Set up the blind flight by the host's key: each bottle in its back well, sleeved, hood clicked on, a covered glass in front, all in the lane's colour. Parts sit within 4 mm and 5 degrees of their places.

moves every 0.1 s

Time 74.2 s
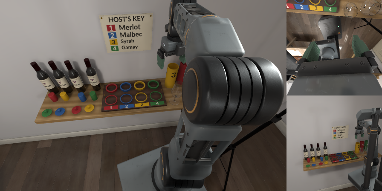C551 R530588364500600500594500535094e528536279

hold
B500500504
B501500516
B501500532
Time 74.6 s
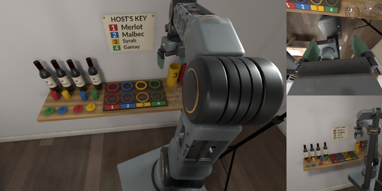C551 R530588364500600500594500535094e528536279

R499500500 B501500547
B502500557
R499500500 B503500565
B503500569
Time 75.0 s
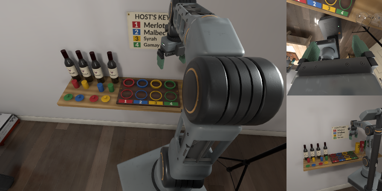C551 R530588364500600500594500535094e528536279

B502500570
B502500567
B502500560
B502500550
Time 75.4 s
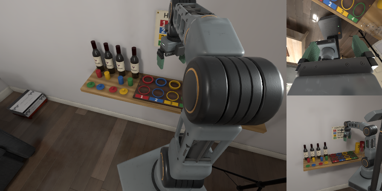C551 R530588364500600500594500535094e528536279

B502500537
B501500523
R501500500 B502500508
B510500500
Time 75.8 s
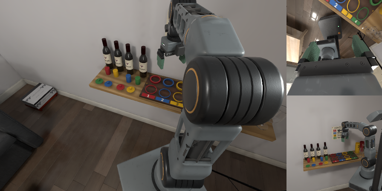C550 R530588364500600500594500535094e527536279

B524500498
B539500499
B548500500
B552500501
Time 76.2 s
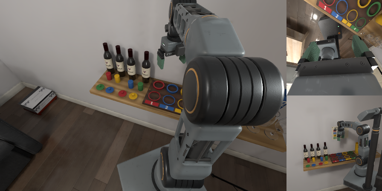C551 R530588364500600500594500535094e529536276

B551500501
B543500501
B531500501
B515500500
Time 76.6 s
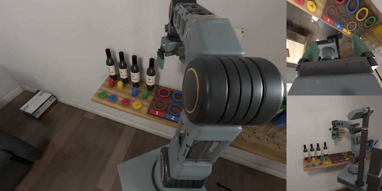C551 R530588364500600500594500535094e528536278

B504500495
B502500483
B505500468
R501501502 B507500453
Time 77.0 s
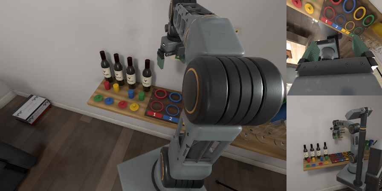C551 R530588364500600500594500535094e527536279

B509500443
B511499435
B512499430
B512499429
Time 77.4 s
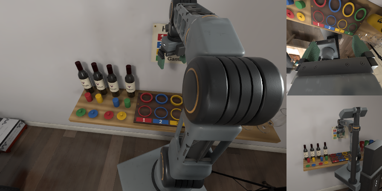C551 R531588364500600500594500535094e527536278

B511499431
B510499435
B510499443
B508500455
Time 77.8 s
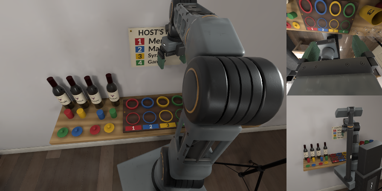C551 R531588364500600500594500535094e527536279

B506500467
B503500481
hold
R499500500
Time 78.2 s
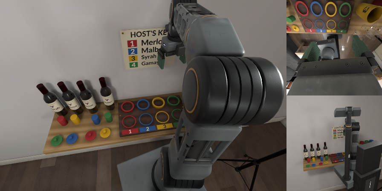C551 R531588364500600500594500535094e528536279

hold
hold
hold
R494501500500500500460
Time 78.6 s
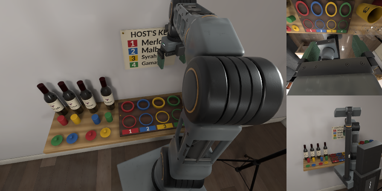C551 R530588364500600500594500535094e527536279

R486504500
R474507499501501500500
R464509499502502501500
R456511499504503502500
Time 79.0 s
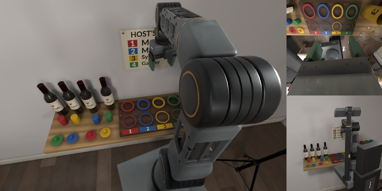C551 R517591364500600502594499533072e527536279

R452513499505504502500
R450513498505504502500
R450512499506504502500
R450513500506505502500
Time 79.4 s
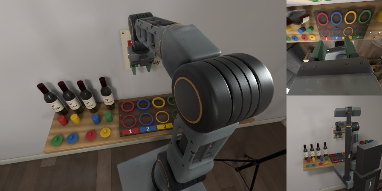C551 R495597364498599511596499527054e525536279

R450513500506505503500
R450513499506504503500
R451513499505504502500
R450513500505505501500
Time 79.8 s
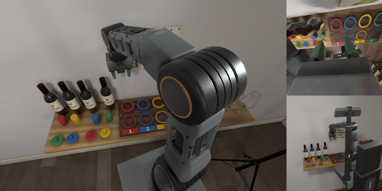C551 R473603363497598519598499520054e520537283

R451512500506505502500
R454511499505503502500
R460510499503502501500
R471508500
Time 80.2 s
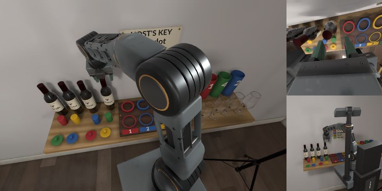C551 R454608363497597525599499515054e512540289

R482505500
R493502500
hold
R500500500
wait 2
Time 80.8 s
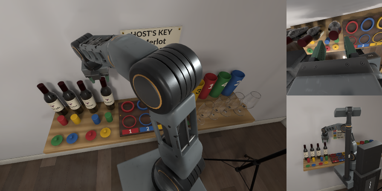C551 R451609363496597525599500515054e509541290

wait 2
R500503503
R500509505
R500518507
R499524507
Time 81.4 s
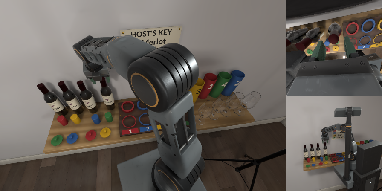C551 R451611365496597525599500515054e507542292

R499524507
R500520506
R500515504
R499510502
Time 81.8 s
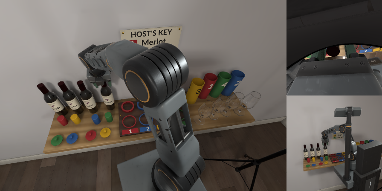C551 R450622368496597525599500515054e505544296

R499505501
hold
R501500500
R500500500500500500460
R500500500500500500460
